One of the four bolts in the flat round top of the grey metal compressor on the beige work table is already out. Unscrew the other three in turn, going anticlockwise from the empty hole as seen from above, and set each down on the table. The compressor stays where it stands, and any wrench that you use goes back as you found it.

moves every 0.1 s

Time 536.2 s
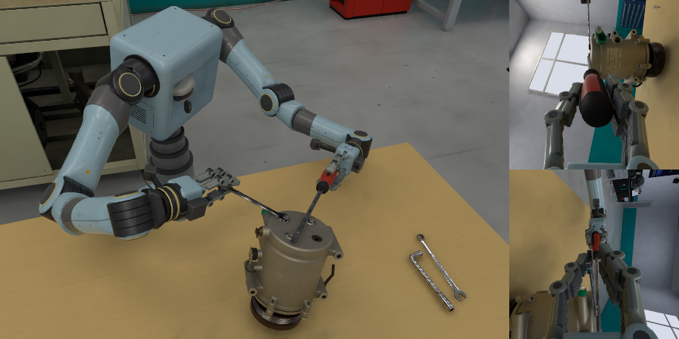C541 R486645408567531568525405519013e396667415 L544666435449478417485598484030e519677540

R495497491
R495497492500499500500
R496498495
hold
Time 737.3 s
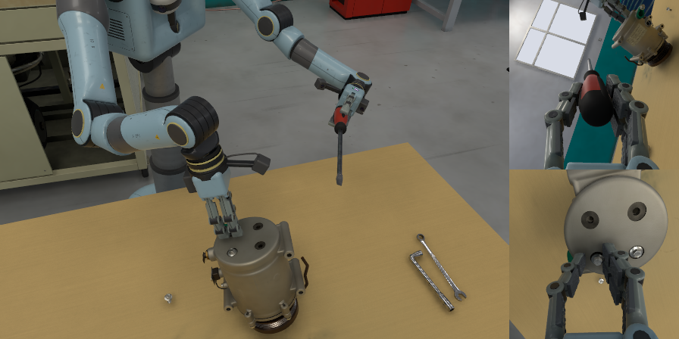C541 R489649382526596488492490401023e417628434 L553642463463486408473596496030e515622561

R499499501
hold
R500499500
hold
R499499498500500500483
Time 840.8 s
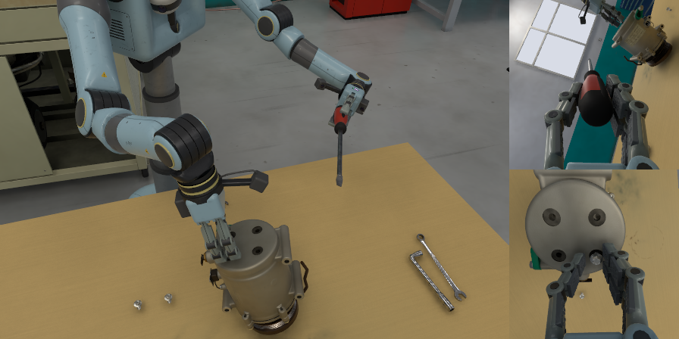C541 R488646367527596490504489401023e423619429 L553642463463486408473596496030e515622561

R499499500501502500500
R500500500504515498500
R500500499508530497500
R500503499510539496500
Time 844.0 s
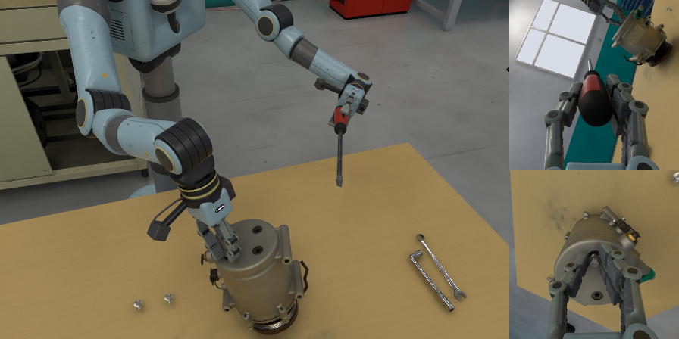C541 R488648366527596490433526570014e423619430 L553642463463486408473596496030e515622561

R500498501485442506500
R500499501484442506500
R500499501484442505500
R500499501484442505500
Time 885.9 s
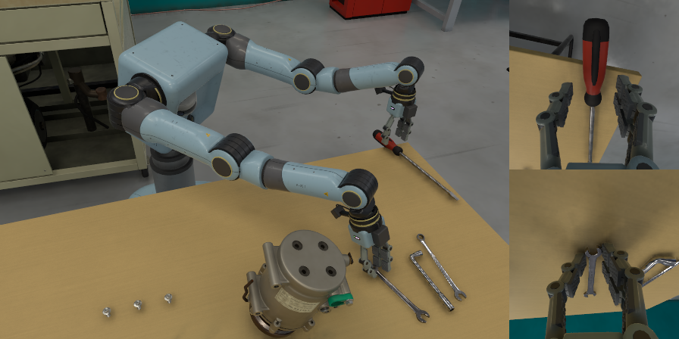C541 R572701395532592479578486561021e487662449 L611695514503600498589498546054e544663555

R500500500499497500500 L500516500501500502500
R501500500499497500500 L499514501501500502500
R501500499499497500500 L499510500
R501500499499498500500 L500508500
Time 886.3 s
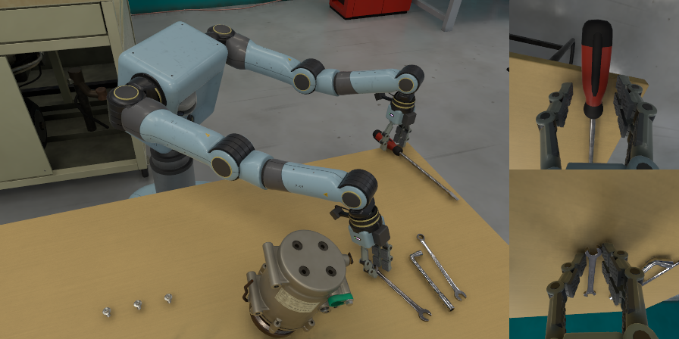C541 R572700395533592480575487565021e487661449 L610701514500600499589500546054e544664555

R500500499499499500500 L500506500501500500500
L500504500
hold
hold
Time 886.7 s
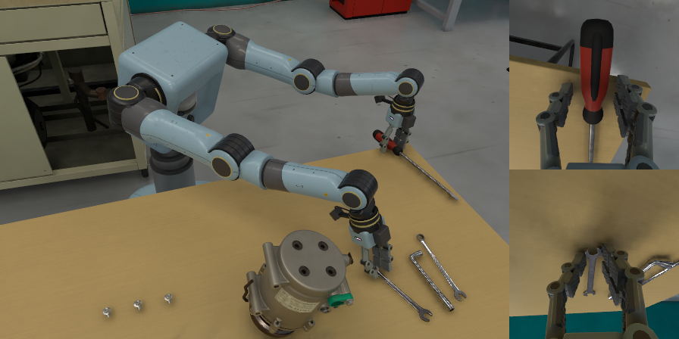C541 R572700395534592480574488566021e487662449 L611703514500600500589500546054e544664554

hold
R499500500499500500513 L499500501500500500460
L499500501500500500460
L499500500500500500460
L500499500500500500460
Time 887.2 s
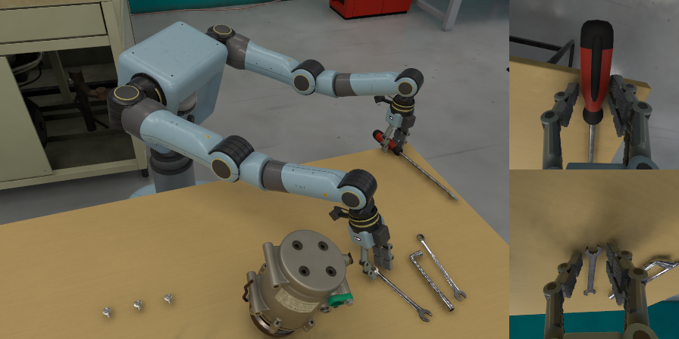C541 R572700395534592479574488566034e486663449 L611703514500600500589500546034e544664555

L500500500500500500466
hold
hold
hold
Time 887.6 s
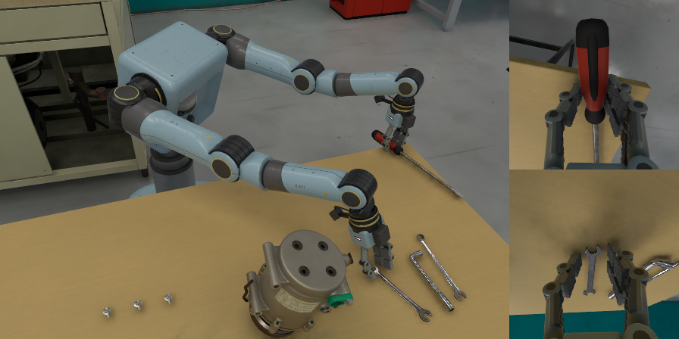C541 R572700395533592479574488566034e487663449 L611703514500600500589500546028e544664554

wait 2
R500496501 L499497500
R500492501 L499495500
R499486501 L498491497
R497482502 L497488494
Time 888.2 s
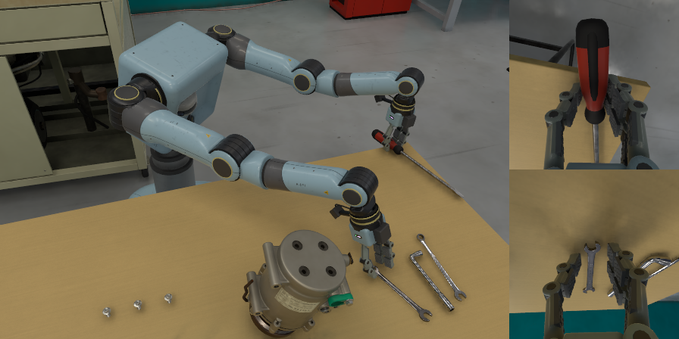C541 R572698395533592479574488566035e487662449 L610702513500600500589500546028e544663554

R497479502500500498500 L495489490
R499480502499500498500 L495491488499500499500
R500486501499500498500 L496495491
hold
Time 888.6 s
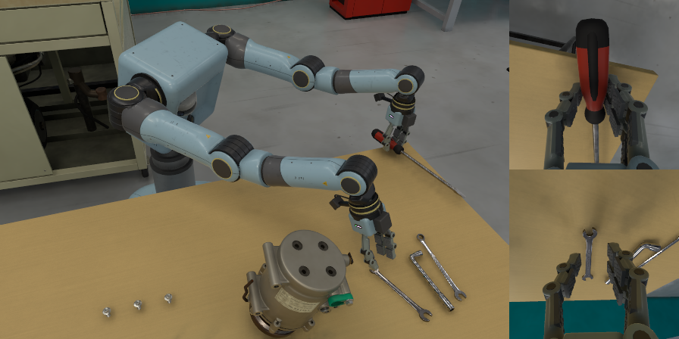C541 R571691396535591478574487566035e487663449 L609699509501600499589500546028e543660552

hold
hold
hold
R500482502498499498500 L499498499500493500500
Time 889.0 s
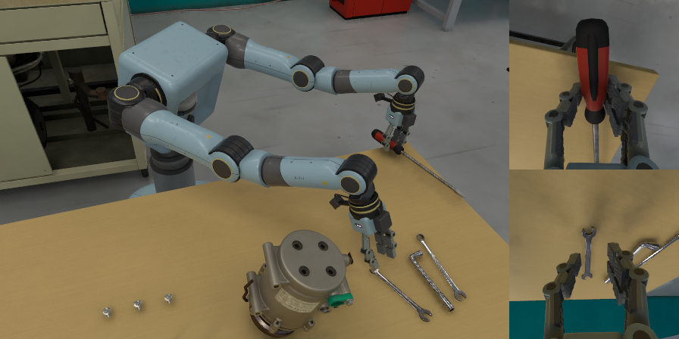C541 R571691396536591478574487566035e487663449 L609699509501600499589500546028e543660552

R500465504496499495500 L499497498500486500500
R498453507495499493500 L498497497500481500500
R495456509496499493500 L497498496499480500500
R494458510496499493500 L497500495499477500500
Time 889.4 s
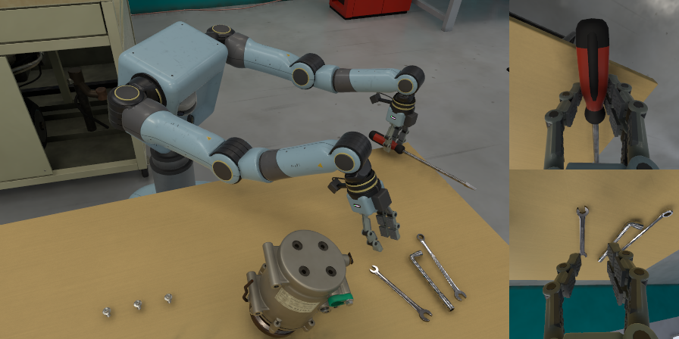C541 R571676398543586474572485568035e487666450 L608699508501600499576500565028e543658552

R492458511496499493500 L497499494499475500500
R489459512495499493500 L497498494499472500500
R486459513495499494500 L497498494499471499500
R484462514496499494500 L497499494499469499500
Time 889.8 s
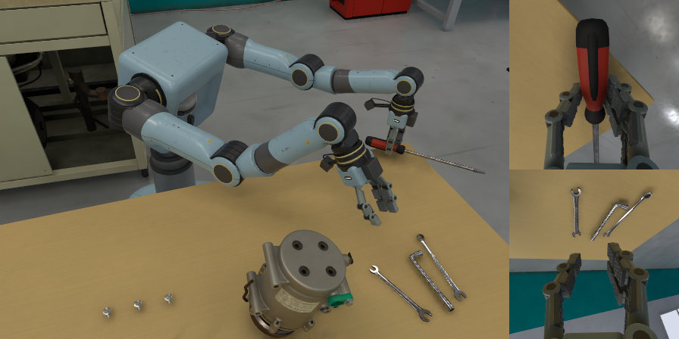C541 R567660403551580469569483570035e487669451 L607699505502600498546501589028e542658551

R483463515496500493500 L496499493499468500500
R485471513497500494500 L496498492499466500500
R488479511498500496500 L496498492498465500500
R493489506 L497499492498464500500
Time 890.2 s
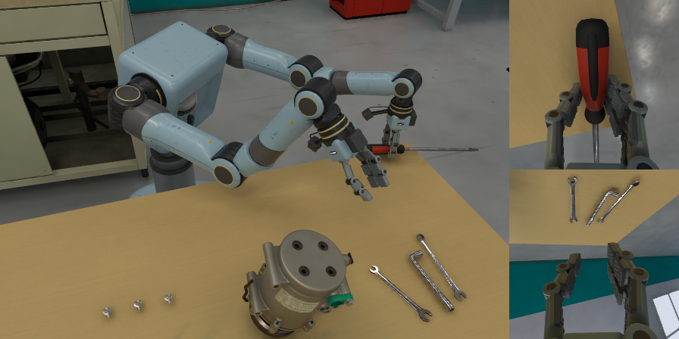C541 R561648408558574465567481571035e487670451 L606698502503600498502502600028e541658549

L497499492498464500500
L496498492498463500500
L496499492497463500500
L496499493497464501500
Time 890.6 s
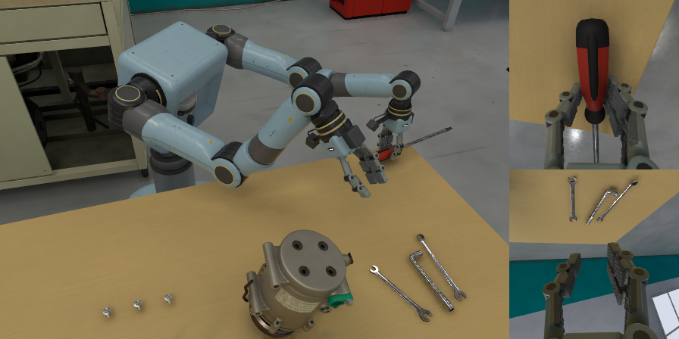C541 R560647408558574465567481571035e487670452 L605699499504600496452505588028e540659548

L497498493497465501500
L496498493497466501500
L497499493497466501500
L498501496498468501500
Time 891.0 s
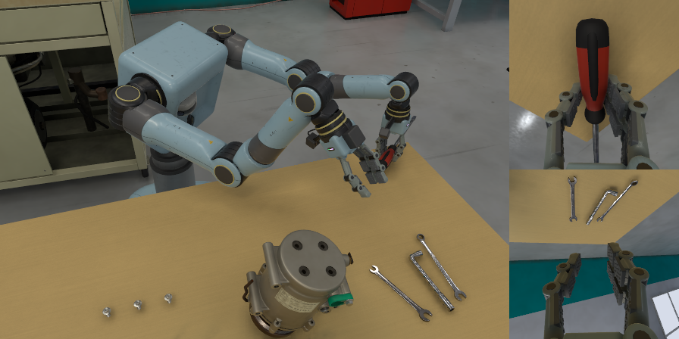C541 R560647408558574465567481571035e487670452 L603699497505600494421507560028e539660547

L499501499499469501500
L499502501499471502500
L500501501498473502500
L500501501498476501500
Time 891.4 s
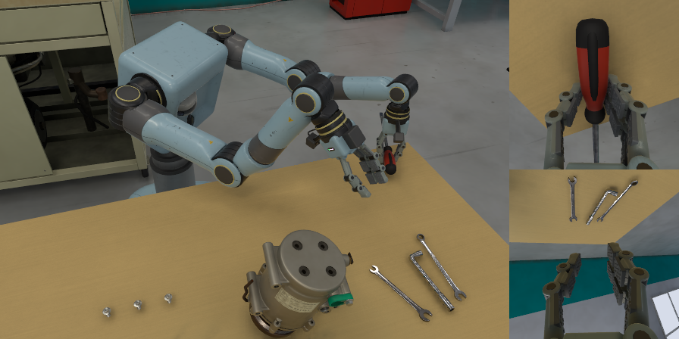C541 R560647408558574465567481571035e487670452 L603700496505600494402506518028e539661547

L500501500499478501500
L499501500500480501500
L499499500499483501500
L499499501499489501500
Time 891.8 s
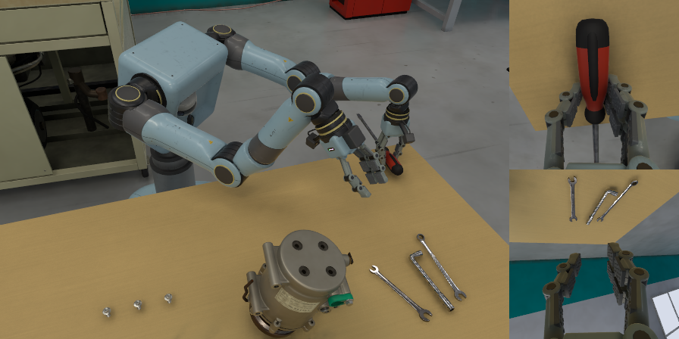C541 R560647408558574465567481571035e487670452 L603701496505600494401504489028e539662547

L500499501
hold
hold
hold
L499501500
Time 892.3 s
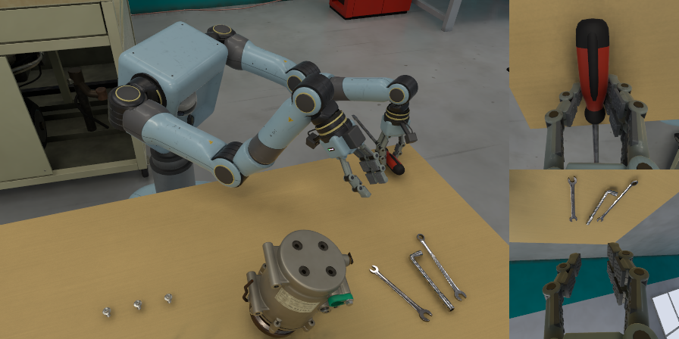C541 R560647408558574465567481571035e487670452 L603701496504600494401503485028e539662547

L499504500
L500505500
L500504500500500499522
hold
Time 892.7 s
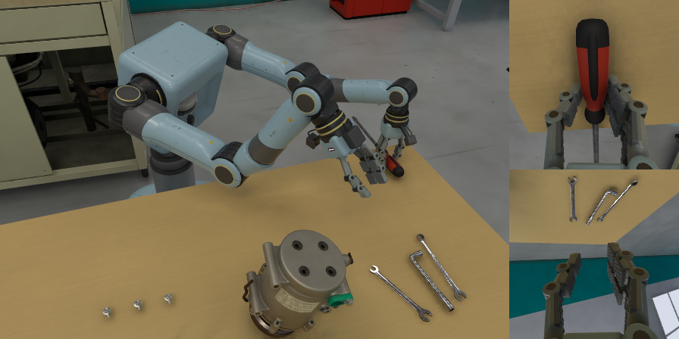C541 R560647408558574465567481571035e487670452 L603703496505600494401504485028e539663547

hold
hold
hold
hold
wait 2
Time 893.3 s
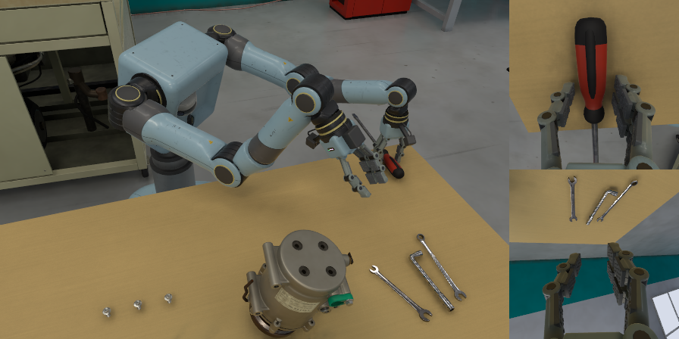C541 R560647408558574465567481571035e487670452 L603703496505600494401504486050e539664547

L499491500
L499482500499501499500
L499473502498503498500
L499473505497506498500
